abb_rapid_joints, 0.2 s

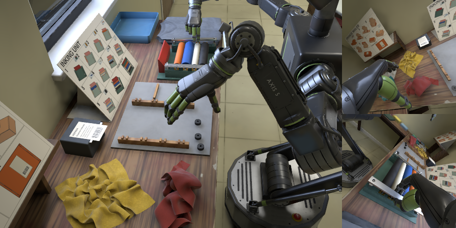R joints 97 66 -92 76 130 -88 -79, 462 -360 91, -1 3 -100, 0 100 3, 13, tips 14 32 124, 23 60 125, 6 61 125, -10 43 56, -22 42 51. L joints 126 75 -75 97 83 -107 31, 400 446 330, 1 0 -100, -97 -25 -1, 96, tips 15 12 123, 21 -106 124, 4 -106 125, -13 -107 122, -28 -104 102. Torso joints 285. Base. Camera 347 999 829, 14 -72 -67, -99 -15 -5
T_ROB_R: MoveAbsJ [96.8,66.0,-92.2,76.0,129.6,-87.6,-79.0], vmax, fine, tool0;
T_ROB_R: g_MoveTo 13.0;
T_ROB_R: Set_thumb [14.2,32.5,123.8];
T_ROB_R: Set_index [23.0,60.3,125.4];
T_ROB_R: Set_middle [5.7,60.6,125.3];
T_ROB_R: Set_ring [-10.2,42.6,55.5];
T_ROB_R: Set_little [-21.8,41.6,50.7];
T_ROB_L: MoveAbsJ [126.0,75.2,-75.4,96.9,82.9,-107.1,31.1], vmax, fine, tool0;
T_ROB_L: g_MoveTo 96.0;
T_ROB_L: Set_thumb [15.0,12.0,123.1];
T_ROB_L: Set_index [21.1,-105.6,124.2];
T_ROB_L: Set_middle [4.0,-106.2,125.3];
T_ROB_L: Set_ring [-12.5,-106.9,121.5];
T_ROB_L: Set_little [-28.1,-104.4,102.2];
Set_torso [285.1];
Set_base [0.0,0.0,0.0];

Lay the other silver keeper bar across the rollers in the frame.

T_ROB_R: MoveAbsJ [96.7,64.9,-92.3,74.7,129.9,-88.9,-78.9], vmax, fine, tool0;
T_ROB_R: g_MoveTo 0.2;
T_ROB_R: Set_thumb [15.7,47.6,118.9];
T_ROB_R: Set_index [22.7,52.4,123.1];
T_ROB_R: Set_middle [5.4,52.6,122.0];
T_ROB_R: Set_ring [-10.3,42.9,55.2];
T_ROB_R: Set_little [-21.4,41.6,50.7];
